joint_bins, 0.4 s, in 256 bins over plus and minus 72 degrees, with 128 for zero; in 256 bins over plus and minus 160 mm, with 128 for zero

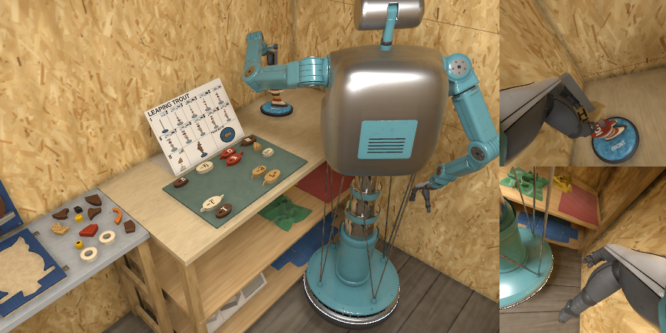R joints -31 28 -17 80 43 -19 -23, 100 -281 638, -28 3 -96, 91 34 -25, 96, tips 15 -12 123, 21 106 124, 4 106 125. L joints 57 46 -31 66 70 -71 -4, 597 383 1086, -5 -23 -97, -99 17 1, 36, tips 16 -22 124, 21 -73 125, 4 -74 125. Torso joints 421. Base. Camera -1324 355 1950, 79 7 -61, 5 -100 -5

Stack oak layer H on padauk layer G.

128 128 128 128 128 128 128 255 128 128 128 128 128 128 128 128 128 119 124 128 120 128 140 120 57 128 128 128 128 128 128 128 128 128 128 128 128 128
